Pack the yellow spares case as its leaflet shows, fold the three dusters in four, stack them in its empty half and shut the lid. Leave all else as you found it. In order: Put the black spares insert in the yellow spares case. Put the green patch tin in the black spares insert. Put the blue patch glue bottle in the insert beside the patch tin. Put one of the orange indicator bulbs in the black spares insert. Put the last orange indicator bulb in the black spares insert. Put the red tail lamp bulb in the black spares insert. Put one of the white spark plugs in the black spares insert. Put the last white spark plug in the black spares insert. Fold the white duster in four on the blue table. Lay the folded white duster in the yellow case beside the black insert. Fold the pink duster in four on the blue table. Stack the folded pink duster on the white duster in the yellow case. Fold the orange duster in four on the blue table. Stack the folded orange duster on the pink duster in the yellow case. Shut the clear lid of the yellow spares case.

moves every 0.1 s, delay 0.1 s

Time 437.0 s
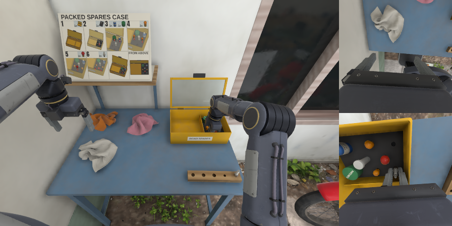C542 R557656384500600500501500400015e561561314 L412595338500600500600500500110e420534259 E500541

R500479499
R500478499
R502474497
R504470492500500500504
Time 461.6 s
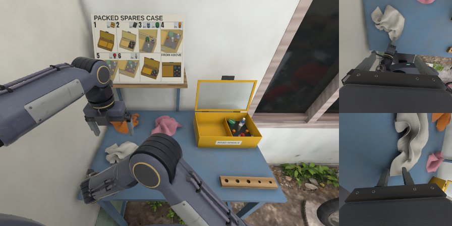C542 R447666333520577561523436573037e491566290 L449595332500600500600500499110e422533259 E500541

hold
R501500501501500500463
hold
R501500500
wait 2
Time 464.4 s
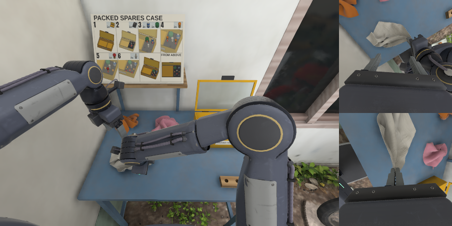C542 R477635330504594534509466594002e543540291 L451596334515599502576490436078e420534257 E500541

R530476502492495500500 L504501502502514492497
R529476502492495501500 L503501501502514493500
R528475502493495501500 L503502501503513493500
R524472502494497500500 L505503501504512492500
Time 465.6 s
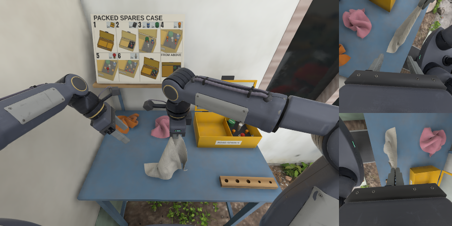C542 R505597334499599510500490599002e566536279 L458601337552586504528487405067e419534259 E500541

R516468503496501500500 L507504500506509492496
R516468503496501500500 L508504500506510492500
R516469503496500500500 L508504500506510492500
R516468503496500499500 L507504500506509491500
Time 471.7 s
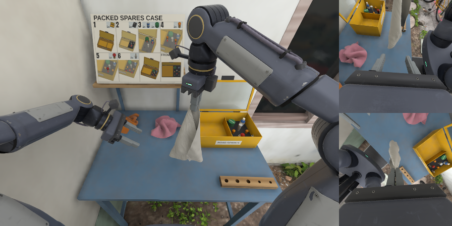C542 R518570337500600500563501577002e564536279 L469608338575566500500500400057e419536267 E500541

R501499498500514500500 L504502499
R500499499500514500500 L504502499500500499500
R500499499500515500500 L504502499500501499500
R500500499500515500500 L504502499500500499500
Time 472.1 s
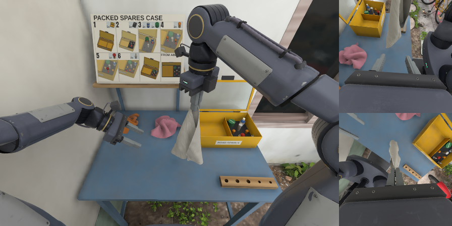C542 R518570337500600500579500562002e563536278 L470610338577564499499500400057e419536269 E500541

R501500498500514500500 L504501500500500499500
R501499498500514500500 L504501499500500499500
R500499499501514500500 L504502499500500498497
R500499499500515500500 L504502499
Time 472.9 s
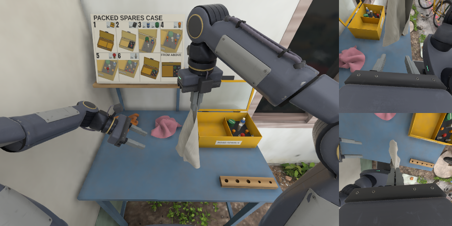C542 R518570337500600500598500522002e562535277 L474612338580560499499500400054e419537271 E500541

R500499499500515500500 L506503499500500498500
R501499499500515500500 L506502499
R501499499500514500500 L506502499500500498500
R500499499501514501500 L506502499500500498500
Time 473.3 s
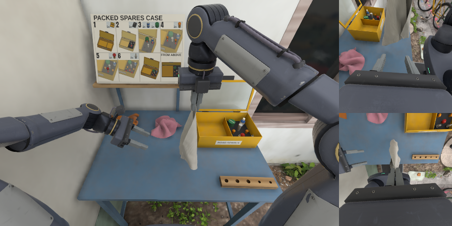C542 R518570337500600500600500499002e562535276 L476613338581558499499500400054e419537273 E500541

R500500499501514501500 L506502499500500498500
R501500498500514500500 L506502500500500498500
R500499499500515500500 L506503500500500498497
R500499499500514500500 L506502499
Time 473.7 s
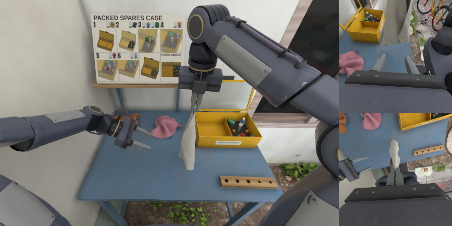C542 R518570337500600500598500478002e561534276 L479614338583555499499500400054e419538275 E500541

R500500499500514500500 L506502499500500498500
R501499498500514500500 L506502499
R500499499500514500500 L505503499500500498500
R500499499500515500500 L506502499
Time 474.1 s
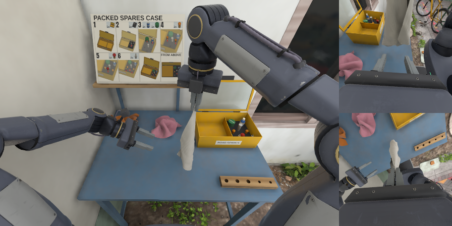C542 R518570337500600500590500457002e561534275 L481616338585553499498500400051e419538277 E500541

R501500499500515500500 L506502500500499498500
R501500499500514500500 L506502499501500498500
R500499498500513500500 L506502499501500498500
R500499499500510500500 L505501499
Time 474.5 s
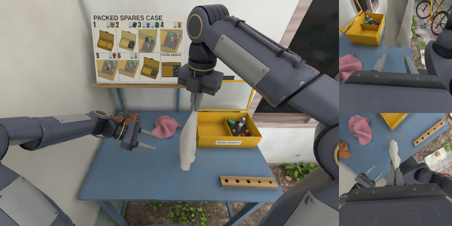C542 R518570337500600500579500438002e560534275 L484617338586551499499500400051e419539279 E500541

R500499499501507500500 L503500499500500499500
R500500499500504500500
hold
R501499499 L500500499
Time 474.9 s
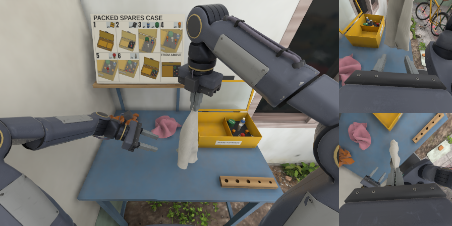C542 R518570337500600500573500431002e560534275 L485617338587549499499500400051e419539279 E500541

hold
hold
hold
hold
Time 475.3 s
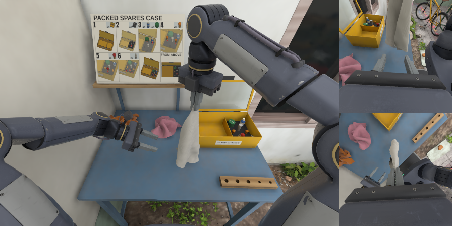C542 R518570337500600500573500431002e560534275 L485617338587549499499500400051e419539279 E500541

hold
hold
hold
hold
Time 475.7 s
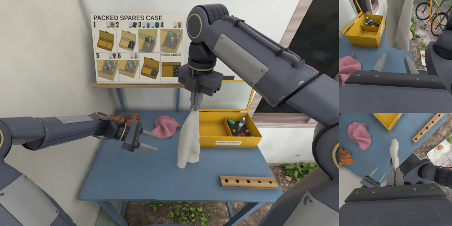C542 R518570337500600500573500431002e560534275 L485617338587549499499500400051e419539279 E500541

hold
hold
hold
hold
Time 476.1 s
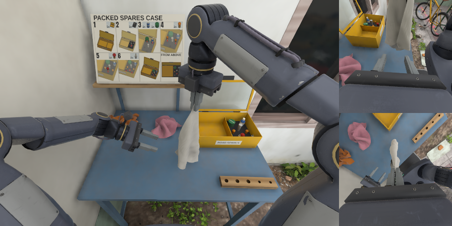C542 R518570337500600500573500431002e560534275 L485617338587549499499500400051e419539279 E500541

hold
hold
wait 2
L504501499497500500497
L508502498494499501493
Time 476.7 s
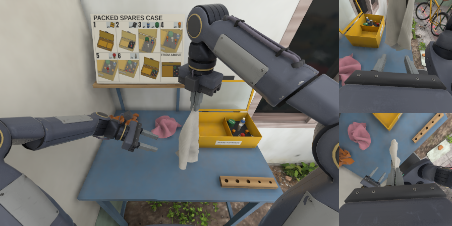C542 R518570337500600500573500431002e560534275 L485617338587549499499499400051e419540280 E500541

L513504497492499501500
L515506496490498500494
L517506496489498500500
L517506496489498501496
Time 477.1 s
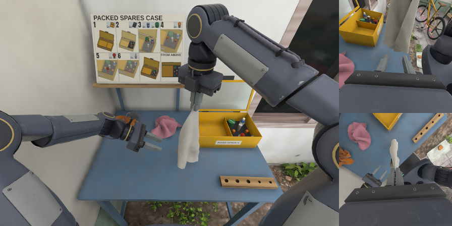C542 R518570337500600500573500431002e560534275 L491620337587550494501486401040e421541284 E500541

L517506496488498501500
L516505496488499501496
L516505496489499501500
L516506496490498500500e511503512
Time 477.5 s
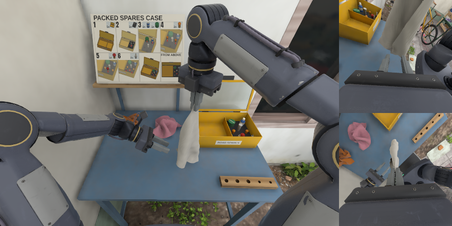C542 R518570337500600500573500431002e560534275 L498623336586549487504468405032e425542290 E500541

L513505496494499500500
L509503497498500500500
L508503498
L508503498
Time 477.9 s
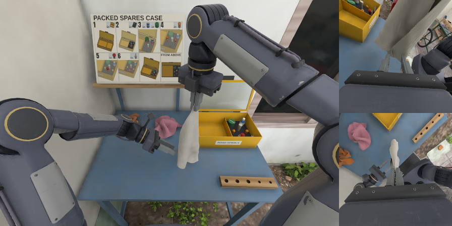C542 R518570337500600500573500431002e560534275 L503625335586548484505460408032e427543293 E500541

L508503498
L508503498
L508503498
L508503497
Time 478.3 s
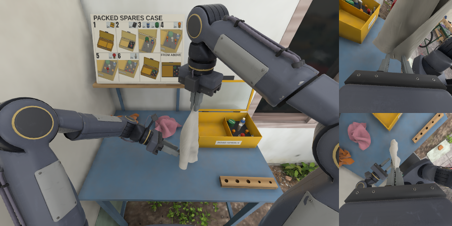C542 R518570337500600500573500431002e560534275 L507627335586548484505461408032e429544295 E500541

L506502498
L504501499
hold
hold
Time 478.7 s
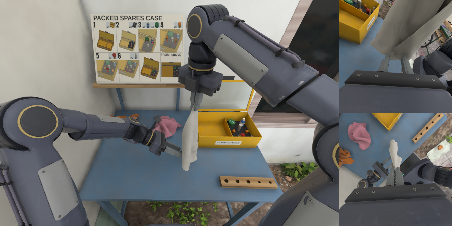C542 R518570337500600500573500431002e560534275 L509628334586548484505461408032e429544296 E500541

hold
hold
hold
hold
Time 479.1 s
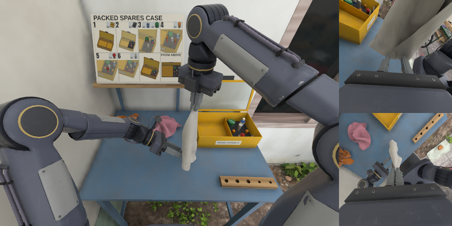C542 R518570337500600500573500431002e560534275 L509628334586548484505461408032e429544296 E500541

hold
hold
hold
hold
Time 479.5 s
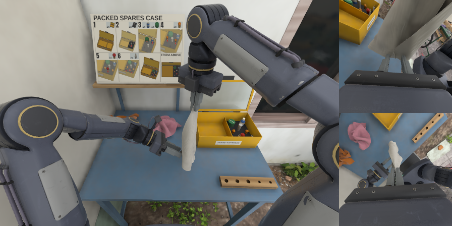C542 R518570337500600500573500431002e560534275 L509628334586548484505461408032e429544296 E500541

hold
hold
L500499499500500500468
hold
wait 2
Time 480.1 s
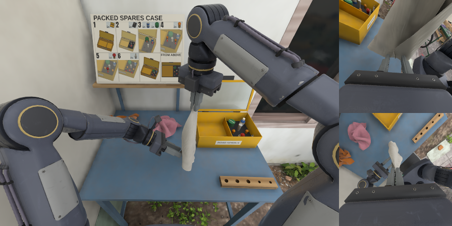C542 R518570337500600500573500431002e560534275 L509627334586548484505461408025e429544296 E500541

hold
hold
hold
hold
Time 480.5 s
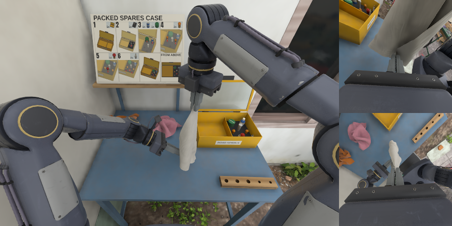C542 R518570337500600500573500431002e560534275 L509627334586548484505461408001e429544296 E500541

hold
hold
hold
hold
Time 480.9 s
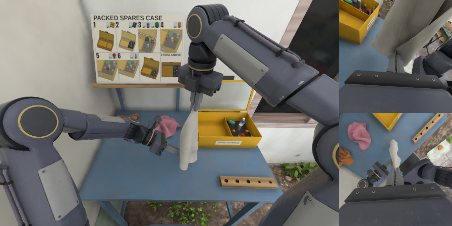C542 R518570337500600500573500431002e560534275 L509627334586548484505461408001e429544296 E500541

hold
hold
hold
hold
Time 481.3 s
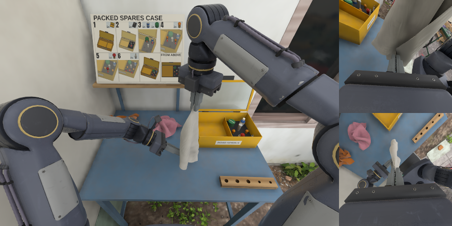C542 R518570337500600500573500431002e560534275 L509627334586548484505461408001e429544296 E500541

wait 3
R500500499500501501500 L496499499501500501500
R501501499500503503500 L492497499502500502500
R502502499499505504500 L488495499502501504500
R502502499498506505500 L484494500502501505500
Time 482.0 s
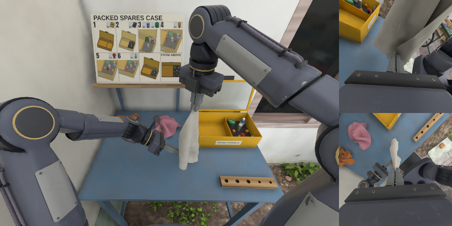C542 R518570337497600499570502428002e561534274 L506626334584551484506463407001e429543293 E500541

R501502500498506505500 L482494501503501505500
R501502500498506505500 L482493500503502504500
R502502500498506505500 L482493500503502504500
R502502499498506505500 L482494501503501505500
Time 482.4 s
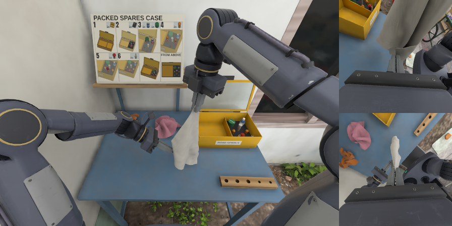C542 R519572338489599496563504422002e563534274 L498624335581557485506467406001e427541288 E500541

R501503499498506505500 L482492501503501505500
R500505500498506506500 L482490500503502505500
R500505500497507506500 L482490500503502506500
R500505500497507506500 L482490501503502506500
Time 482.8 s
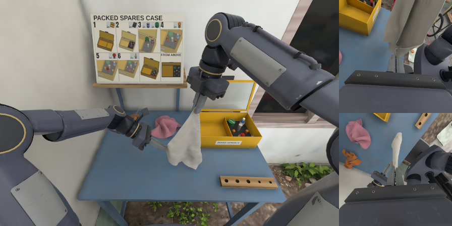C542 R519574338480598494555506417002e565534273 L490620335575564486506472404001e425538282 E500541

R500505500498507506500 L482490501503502506500
R500505499498507506500 L481490501504501505500
R499505499498507506500 L482490500504501505500
R498506499498506506500 L484489500503502506500
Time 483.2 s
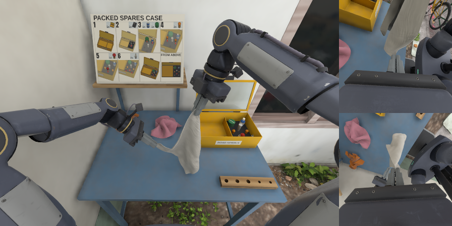C542 R518576338471595493545508411002e567534271 L482616336570571488506478403001e424537277 E500541

R498507500498507506500 L484489501503502506500
R499506500498507505500 L484489501503502505500
R498506500497507506500 L483488500503502505500
R498507500497507506500 L483488500503501506500
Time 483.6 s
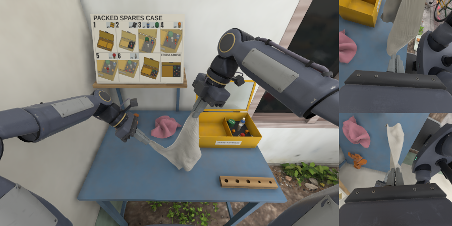C542 R518579339461592493535507407002e569534270 L474611337563577490505482402001e423535272 E500541

R497507499498507506500 L485488501504501506500
R496507499498507506500 L486488501504502505500
R496508499498507505500 L486488501503502505500
R496508500498507505500 L485487501503502506500
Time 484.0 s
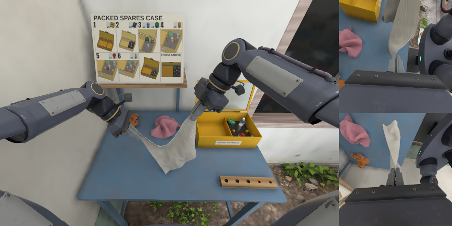C542 R516583339453588494524507403002e570534268 L468606338556582492504488401001e422535268 E500541

R496507500498506506500 L485487501503502506500
R496508499497507507500 L485487500503502506500
R494511500497508507500 L485484501504502506500
R491513500497510508500 L484481501505502507500
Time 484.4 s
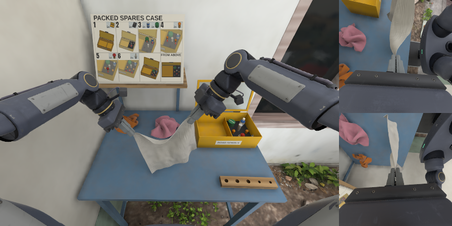C542 R514587339444583496513504401002e571534267 L461600339548588495502494400001e421534265 E500541

R490513500497510508500 L483480501505502508500
R491512500497510508500 L483480501505502508500
R495507500498506505500 L490488501
hold
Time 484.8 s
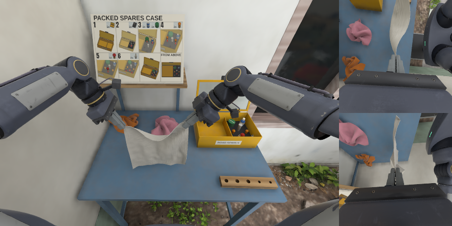C542 R510592340435576501499500400002e572534266 L454592340539592500500500400001e421534262 E500541

R500500499
hold
hold
hold
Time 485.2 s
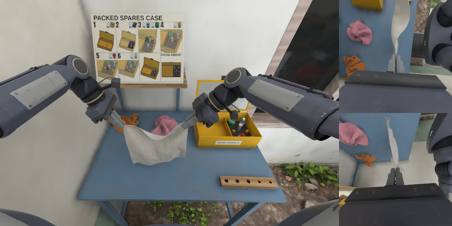C542 R510592340435576501499500400002e572534266 L454592340539592500500500400001e421534262 E500541

hold
R499499498 L500499499
hold
hold
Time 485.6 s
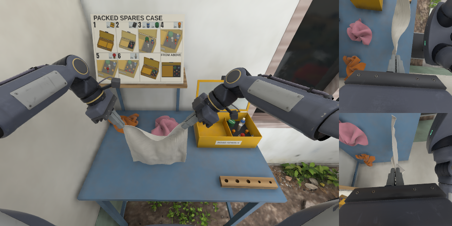C542 R510592340435576501499500400002e572534266 L454592340539592500500500400001e421534262 E500541

hold
hold
hold
hold
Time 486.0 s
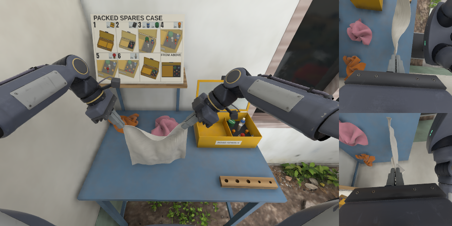C542 R510592340435576501499500400002e572534266 L454592340539592500500500400001e421534262 E500541

hold
hold
hold
hold
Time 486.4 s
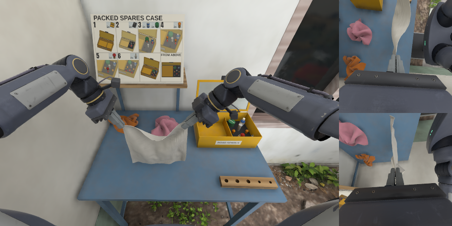C542 R510592340435576501499500400002e572534266 L454592340539592500500500400001e421534262 E500541

hold
hold
hold
hold
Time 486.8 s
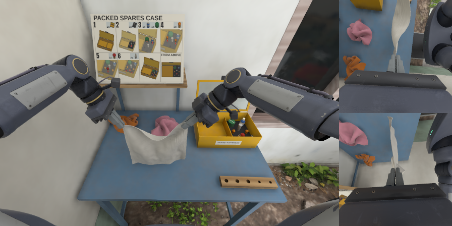C542 R510592340435576501499500400002e572534266 L454592340539592500500500400001e421534262 E500541

hold
hold
hold
hold
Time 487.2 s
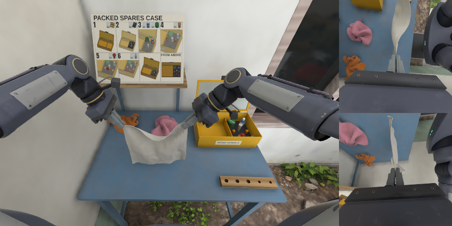C542 R510592340435576501499500400002e572534266 L454592340539592500500500400001e421534262 E500541

hold
hold
R500501495 L499500495
R500503490500500499500 L498501490
R500504484 L497502484
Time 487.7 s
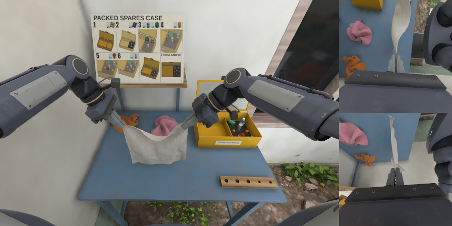C542 R510593338436576501499500400002e572534264 L454593338539592500500500400001e420534260 E500541

R500504481500500498500 L496502481501500501500
R500505480500500498500 L496503480
R500506480500500498500 L496503480500501500500
R500506480500500498500 L496503480
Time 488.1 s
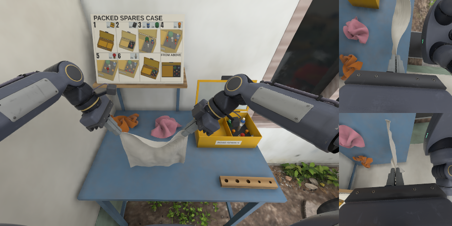C542 R510595331438578501499500400002e574534258 L452594331539592500500501400001e418534252 E500541

R500505480500500498500 L496503480
R500506480500500498500 L495503480
R500506480500500498500 L495503480
R501506480500500498500 L496503480
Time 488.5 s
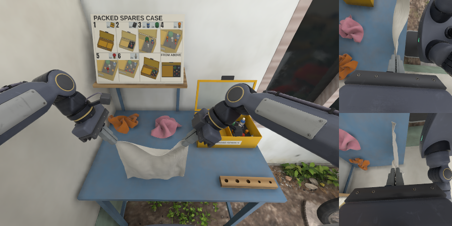C542 R509598322440580501499500400002e576534251 L450596322539592500499500400001e416535244 E500541

R501506482500500498500 L496504482
R500509494 L498507495
R500512509 L499511510
R500514517 L500514517
